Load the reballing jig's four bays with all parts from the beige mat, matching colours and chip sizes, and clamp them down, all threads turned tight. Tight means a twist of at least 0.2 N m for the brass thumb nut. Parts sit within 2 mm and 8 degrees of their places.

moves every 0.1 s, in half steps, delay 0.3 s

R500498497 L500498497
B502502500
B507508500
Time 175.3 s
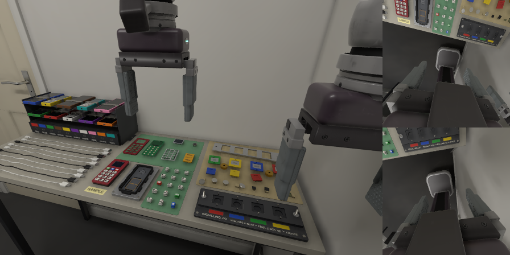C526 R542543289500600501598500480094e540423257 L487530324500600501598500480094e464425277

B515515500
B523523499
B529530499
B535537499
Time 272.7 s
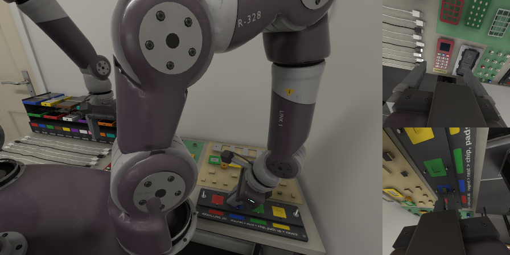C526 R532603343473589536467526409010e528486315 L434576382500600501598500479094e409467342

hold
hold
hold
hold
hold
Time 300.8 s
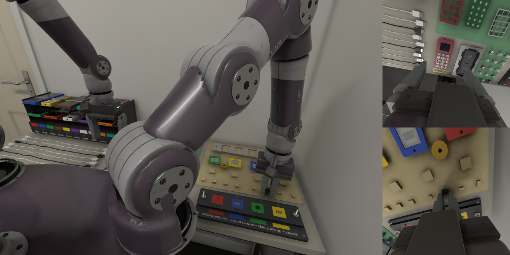C526 R562607355501600501593499465014e537487336 L434576382500600501598500479094e409466342

R454454484500496500500
R429458477500494500500
R406470472499494501500
R393484468496492504500
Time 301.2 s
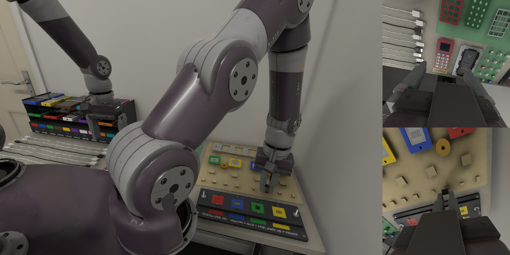C526 R557601353501600501594499466014e531481333 L434576382500600501598500479094e409466342

R389492466492492506500
R393500468483492512500
R407504470474492516500
R431514477469492518500
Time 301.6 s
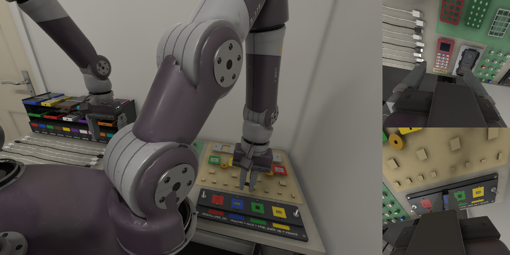C526 R539597348500600499595500470014e523475332 L434576382500600501598500479094e409466342

R456524486469494518500
R477526492474498516500
R493520496482500510500
R497510497492500506500
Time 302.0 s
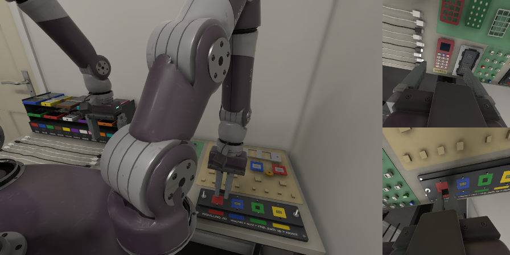C526 R522599343491598481597504475014e516475337 L433576382500600501598500479094e409466342

hold
hold
hold
hold
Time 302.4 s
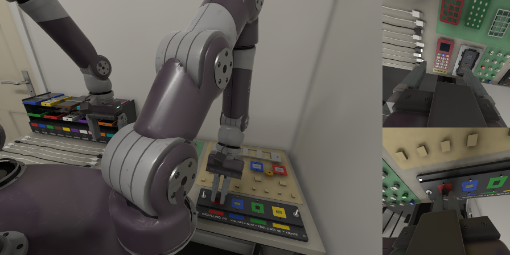C526 R521603343484594470596508475014e519482345 L434576382500600501598500479094e409466342

hold
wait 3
R500502497498498493500
R500504497497496489500
R499504499498496490500
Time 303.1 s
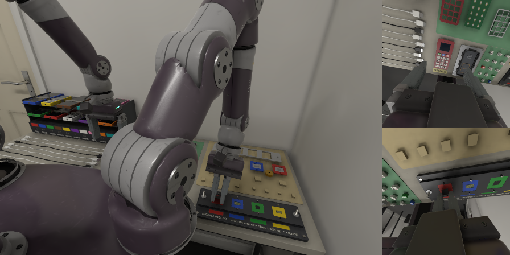C526 R521603343484594470596508475014e519482345 L434576382500600501598500479094e409466342

R499504499
hold
R500500500
hold
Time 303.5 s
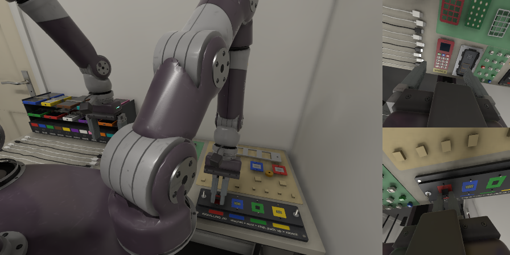C526 R521604342490594468597502477014e518482347 L433576382500600501598500479094e409466342

R500500500
hold
R501498499
hold
hold
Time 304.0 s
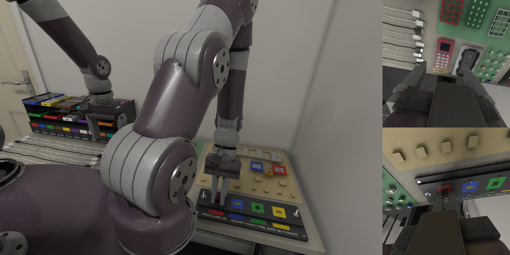C526 R521604343490594468597502477014e518482347 L434576382500600501598500479094e409466342

hold
R499498499500500500503
hold
hold
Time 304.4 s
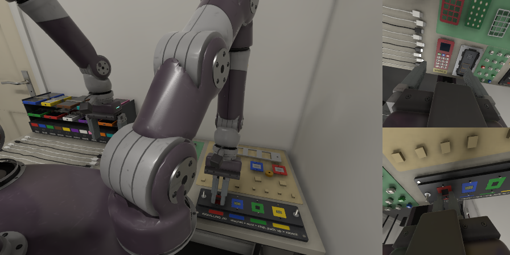C526 R521604343490594468597502477014e518482347 L433576382500600501598500479094e409466342

hold
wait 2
R499488499503500500500
R499478501506502500500
R500468511514510494500
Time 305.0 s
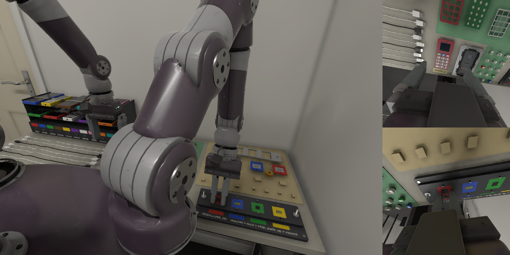C526 R521604343490594468597502477017e518482347 L434576382500600501598500479094e409466342

R501466525522522491540
R501476548529540486540
R503488566532554483537e479486475 Le500498500
R505496585526568484500
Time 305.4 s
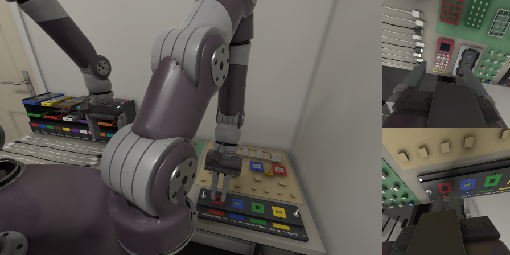C526 R521600344491596473597502474017e516478343 L434576382500600501598500479094e409466342

R507498597519578485500
R507498606510584490500
R506500607503588497500
R506500607501586499500
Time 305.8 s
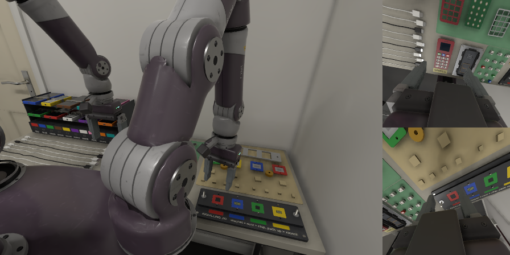C526 R522597357496600496581501441059e511475338 L434576382500600501598500479094e409466342

R506500602501582499500
R505500590501572499500
R504504575500560500500
R503518552500544500500
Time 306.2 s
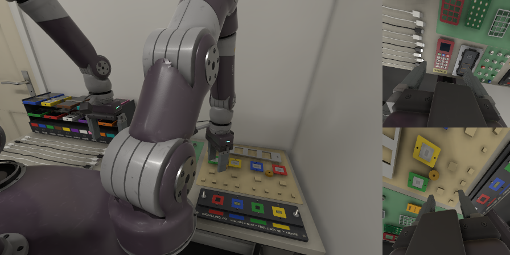C526 R524597379500600501531501405059e509479347 L434576382500600501598500479094e409466342

R500528533503528500500
R499530516503512500500
R499524504
R500514497
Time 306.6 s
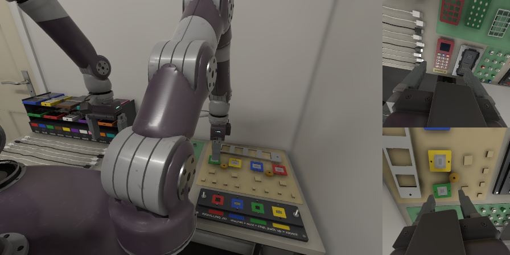C526 R525598395500600500487500401059e509486355 L433576382500600501598500479094e409466342

hold
hold
R499498499
hold
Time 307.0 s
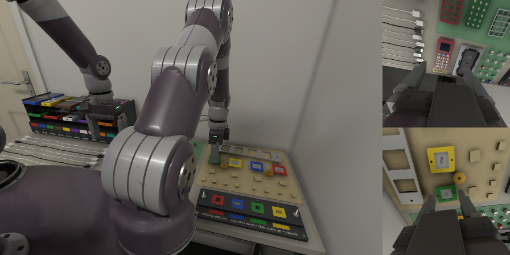C526 R525604398500600501482501402059e510490358 L433576382500600501598500479094e409466342

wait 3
R499500499
R499504499
R499508499
R499510499
R499508499
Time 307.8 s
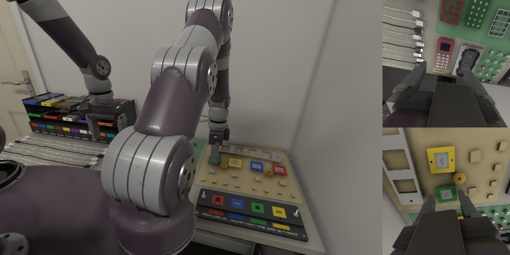C526 R525604398500600501482501402059e510490358 L433576382500600501598500479094e409466342

R499506499
hold
hold
R500498500500500500488
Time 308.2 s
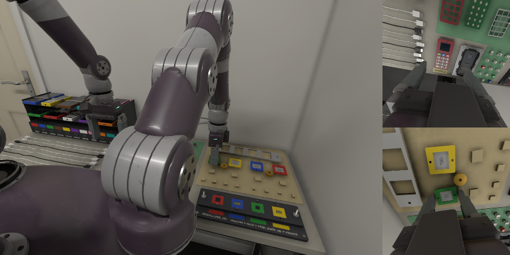C526 R525606398500600501482501402059e510492359 L433576382500600501598500479094e409466342

hold
hold
hold
hold
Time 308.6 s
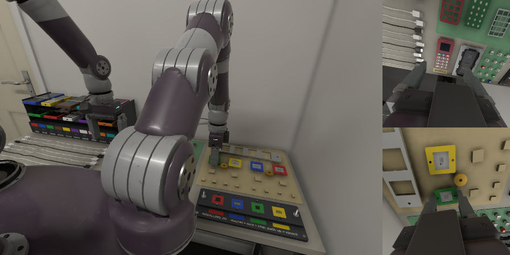C526 R525607398500600501482501402051e510492360 L433576382500600501598500479094e409466342

hold
R500488497
R500476494
R505466480
R512462464500502500500
R522472441
R530486421499502499500
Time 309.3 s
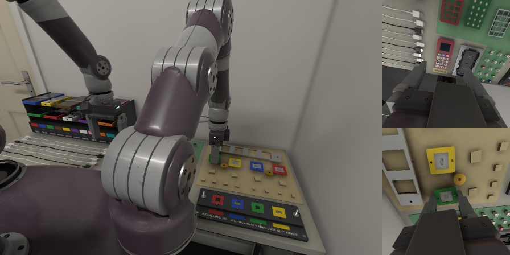C526 R525604397500600502482502402051e510491358 L434576382500600501598500479094e409466342

R537494406499504499500
R541498396
R545498388499504501500
R546498384
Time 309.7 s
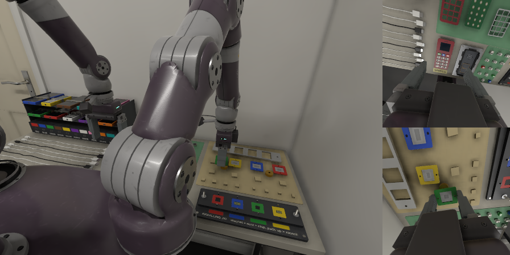C526 R531599384501600502481502402051e512484351 L433576382500600501598500479094e409466342

R545498388499504499500
R541498396
R535500407499502499500
R530502418
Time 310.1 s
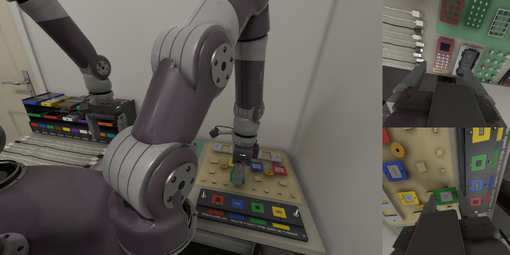C526 R540599361500600502478502402051e520479339 L434576382500600501598500479094e409466342

R521506443497502500500
R515512464
R505514483
R501512493
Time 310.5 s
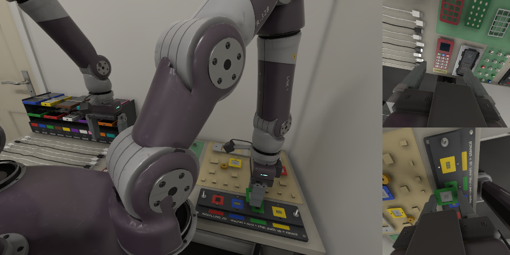C526 R548600342500600502477502403051e527477328 L434576382500600501598500479094e409466343

R499506499
hold
hold
hold
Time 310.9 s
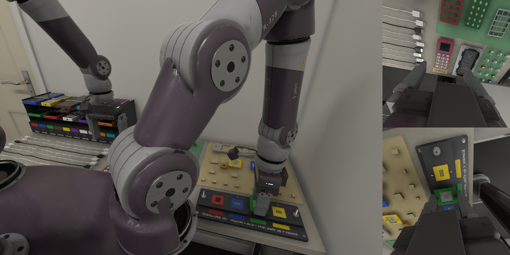C526 R549603339500600500476500403051e530479327 L434576382500600501598500479094e409466342

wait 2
R497500500
R497502500500500497500
R499502499
R497504497
R497504497
R499504499
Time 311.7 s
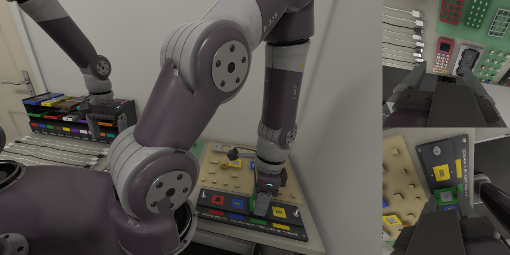C526 R549603339501600501476501403051e531479327 L434576382500600501598500479094e409466342

R500506500
hold
R499502499
hold
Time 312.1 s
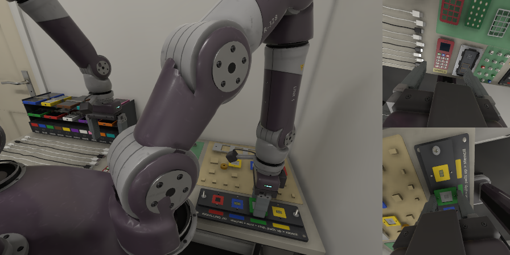C526 R549604339501600500476501403051e531480328 L434576382500600501598500479094e409466342

hold
R499498499500500500510
R499498499500500500504
hold
hold
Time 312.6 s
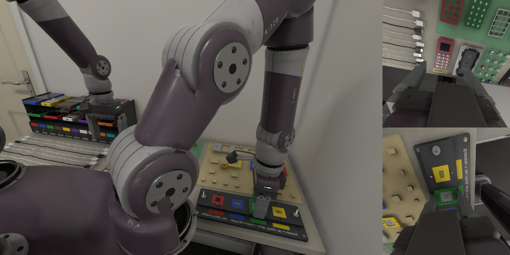C526 R549605339501600501476501403051e532481328 L434576382500600501598500479094e409466342

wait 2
R497490500
R499480501
R502474510
R506472525500500500504
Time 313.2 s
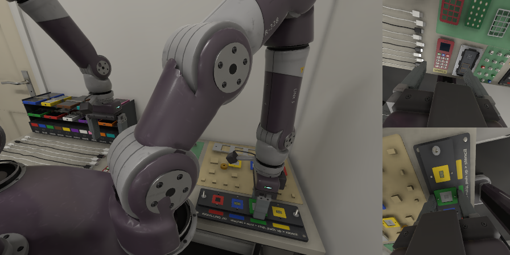C526 R549605339501600500476501403055e532481328 L434576382500600501598500479094e409466342

R516480550
R522490573500502500500
R530496594500504500500
R531498607
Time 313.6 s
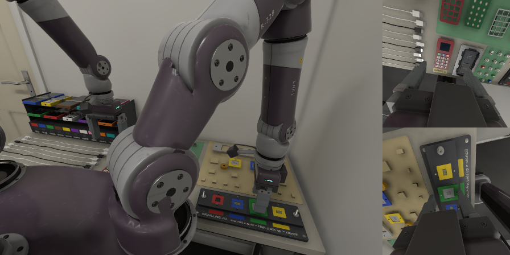C526 R550601342501600500476501403055e529478328 L434576382500600501598500479094e409466342

R533498614503504500500
R533498611
R531500601503502500500
R525504587503502500500
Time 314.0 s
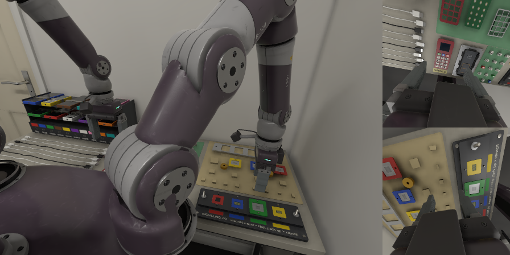C526 R556599361501600500475500403059e528483336 L434576382500600501598500479094e409466342

R519510565
R511516541501502499500
R505518518
R502514504
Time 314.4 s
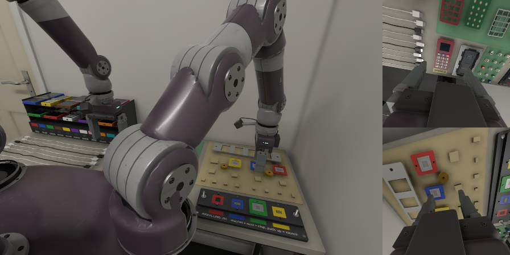C526 R562600382500600500473500404059e530492347 L434576382500600501598500479094e409466342

R499508499
hold
hold
hold
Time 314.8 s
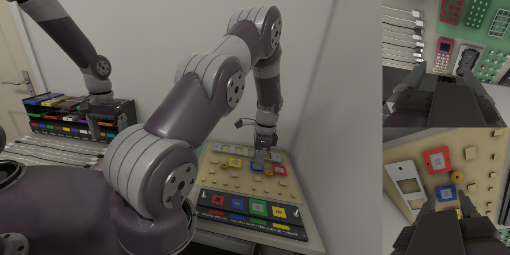C526 R564603388501600500472501404059e532497350 L434576382500600501598500479094e409466342

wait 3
R499500499
R499504499
R499506499
R499508499
R499508499
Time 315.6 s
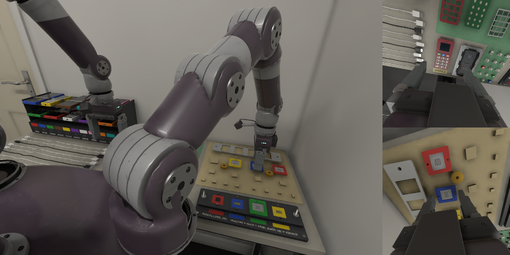C526 R564604388501600501472501404059e532497350 L434576382500600501598500479094e409466342

R499506499
hold
hold
R499498499500500500488
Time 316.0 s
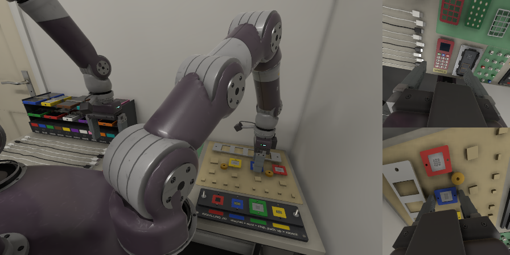C526 R564606388501600501472501404059e532498351 L434576382500600501598500479094e409466342

hold
hold
hold
R499498499501500499496
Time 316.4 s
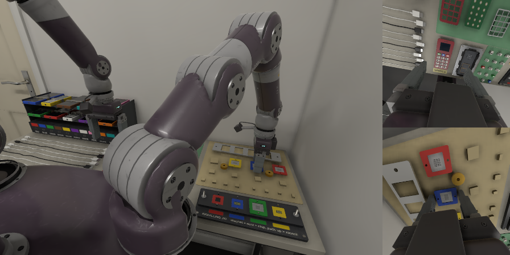C526 R564607388501600501472501404051e532499351 L434576382500600501598500479094e409466342

hold
R499498499500500500500
hold
hold
R497486497
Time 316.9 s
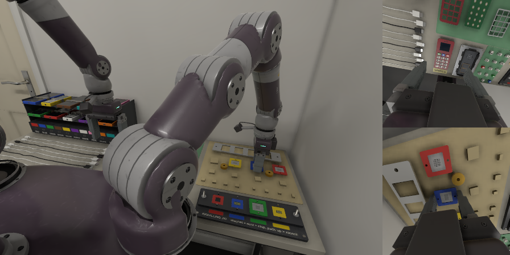C526 R564607388501600501472502404051e532499351 L434576382500600501598500479094e409466342

R496474496
R487464482
R476464464500498500500
R462472442
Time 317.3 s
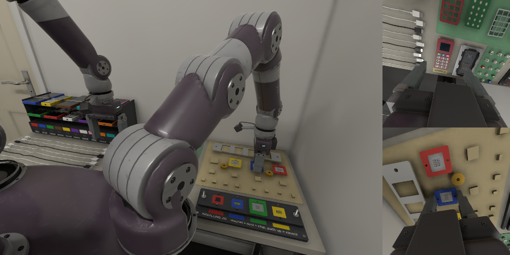C526 R564606388501600501472501404051e532498351 L434576382500600501598500479094e409466342

R450484422499498501500
R442492410499498501500
R436496401499498501500
R433498396499498501500
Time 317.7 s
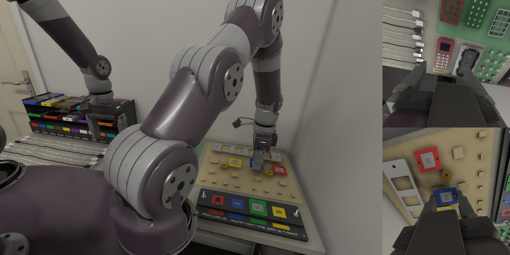C526 R560600381501600502473502404051e529490346 L434576382500600501598500479094e409466342

R435498397499496501500
R441500408
R448502421497498500500
R462508442
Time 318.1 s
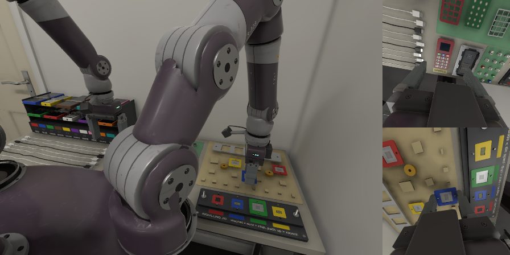C526 R547599361501600502474502403051e524480337 L434576382500600501598500479094e409466342

R476512464
R490514482
R496512493
R497508497
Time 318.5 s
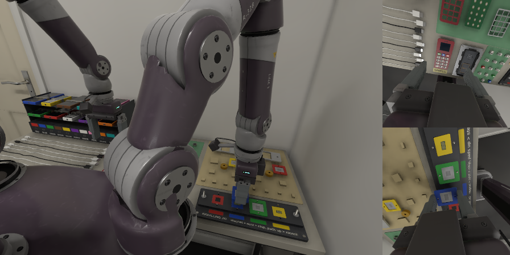C526 R537600345501600501476501403051e521476330 L433576382500600501598500479094e409466343

hold
hold
hold
hold
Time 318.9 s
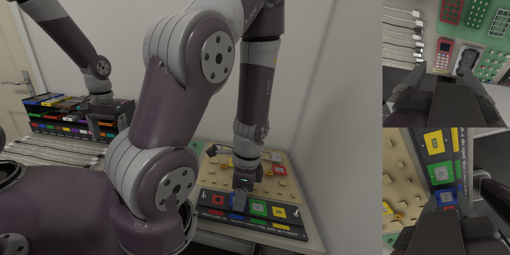C526 R536603342501600500476501403051e523478331 L434576382500600501598500479094e409466342

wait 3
R497502500500498500500
R497504500
R500504500
R500504500
R499506499
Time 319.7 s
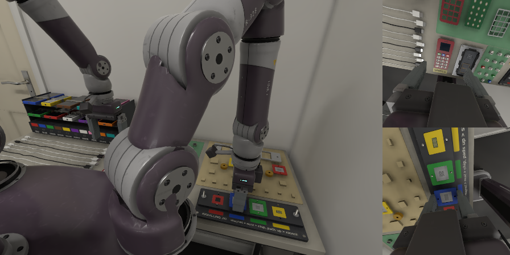C526 R536603343501600500476501403051e523478331 L434576382500600501598500479094e409466342

R499506499
R499508499
hold
R499508499500500500505
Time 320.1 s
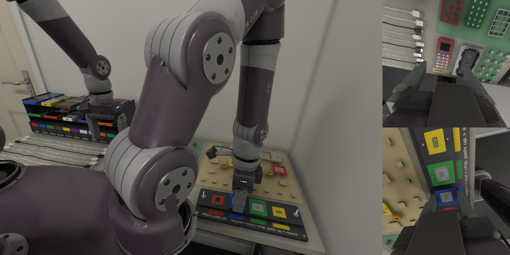C526 R536604343501600500476501403051e524479332 L433576382500600501598500479094e409466342

hold
hold
hold
hold
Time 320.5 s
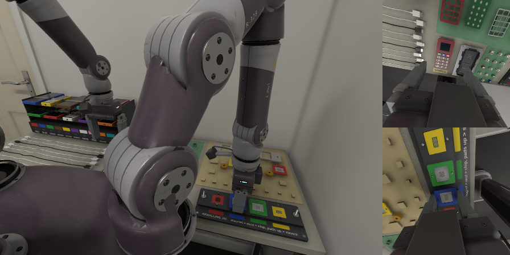C526 R536604343501600501476501403051e524479332 L433576382500600501598500479094e409466343

R499500499
R499494499
R499486499
R499488499
R499492499
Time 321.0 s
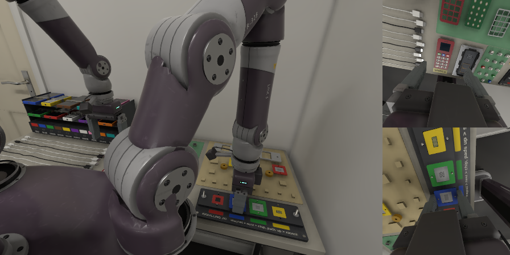C526 R536605343501600501476501403051e524479332 L434576382500600501598500479094e409466342

hold
hold
R499498499
hold
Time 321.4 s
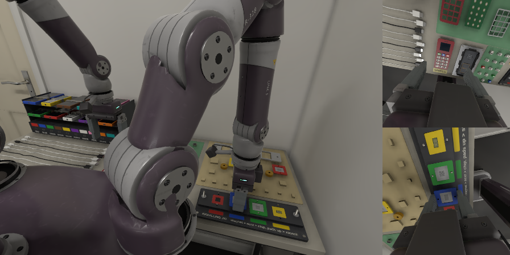C526 R536603343501600501476501403051e523478331 L434576382500600501598500479094e409466342

hold
R499500499
R499504499500500497500e494506497 Le500498500
R499506499e496506499
R497504497e497504500
R499504499e503504503
R499506499e503504503
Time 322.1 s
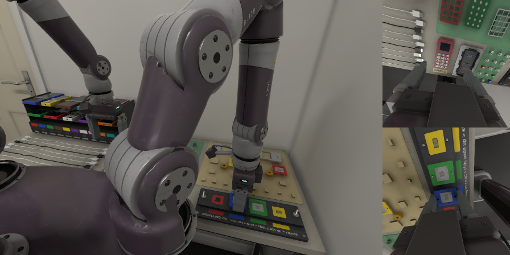C526 R536604343502600501477501403051e523478331 L434576382500600501598500479094e409466343

R499504499e503504503
R499502499e501504501
hold
R499500499
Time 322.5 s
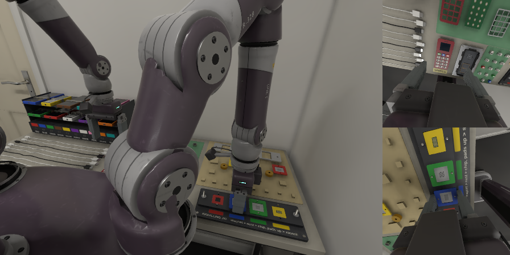C526 R536605343502600501476501403051e523480332 L434576382500600501598500479094e409466342

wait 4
R499498499500500500510
R499498499500500500504
hold
hold
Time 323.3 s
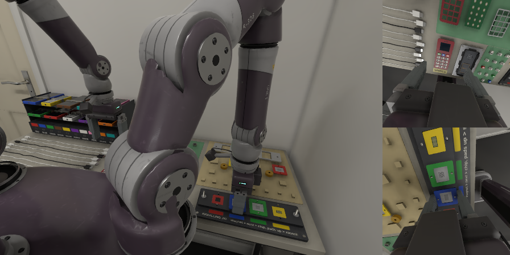C526 R536605343502600500476501403051e523480332 L434576382500600501598500479094e409466342

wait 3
R499490499
R499480501
R500474511
R502472527500502500504
